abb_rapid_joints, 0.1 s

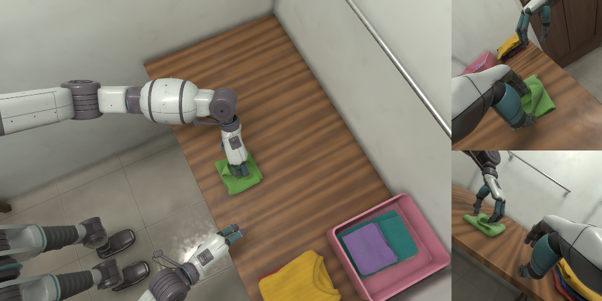R joints -2 27 -13 122 -4 -32 27, 563 -195 75, 52 10 -85, 84 15 53, 60, tips 21 17 153, 30 98 155, 6 98 155. L joints 52 22 -42 77 73 -75 -62, 696 37 43, 0 -3 -100, 0 100 -3, 56, tips 21 -20 153, 30 -96 155, 6 -96 154. Torso joints 535. Base. Camera 527 -260 1148, 14 30 -94, 90 -43 0
T_ROB_R: MoveAbsJ [-1.7,27.3,-12.8,121.7,-3.7,-32.1,27.5], vmax, fine, tool0;
T_ROB_R: g_MoveTo 60.3;
T_ROB_R: Set_thumb [21.5,17.5,153.1];
T_ROB_R: Set_index [29.9,98.1,154.7];
T_ROB_R: Set_middle [6.0,98.3,154.9];
T_ROB_L: MoveAbsJ [51.7,21.9,-41.5,76.8,72.5,-75.4,-62.1], vmax, fine, tool0;
T_ROB_L: g_MoveTo 56.3;
T_ROB_L: Set_thumb [21.3,-19.6,153.1];
T_ROB_L: Set_index [30.0,-96.4,154.7];
T_ROB_L: Set_middle [5.9,-96.3,154.4];
Set_torso [534.7];
Set_base [0.0,0.0,0.0];

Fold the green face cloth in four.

T_ROB_R: g_MoveTo 60.6;
T_ROB_R: Set_thumb [21.5,17.2,153.2];
T_ROB_R: Set_index [29.8,98.3,154.7];
T_ROB_R: Set_middle [6.0,98.4,154.9];
T_ROB_L: MoveAbsJ [51.5,22.4,-41.2,77.1,72.8,-75.6,-62.4], vmax, fine, tool0;
T_ROB_L: g_MoveTo 56.2;
T_ROB_L: Set_thumb [21.1,-19.3,153.1];
T_ROB_L: Set_index [30.0,-96.3,154.7];
T_ROB_L: Set_middle [5.7,-96.7,153.9];
Set_base [-0.1,0.0,0.0];
